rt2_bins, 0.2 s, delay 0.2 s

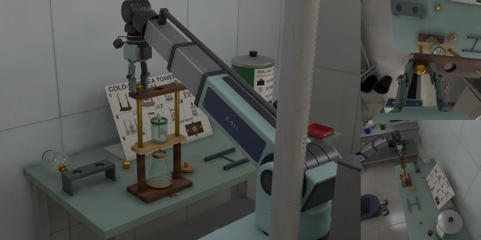R 706 -46 385, 0 0 -100, 15 -99 0, 37. Base. Camera -512 799 791, 72 -60 -33, -64 -77 0

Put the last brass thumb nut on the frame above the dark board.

0 158 136 123 112 133 157 135 128 128 128
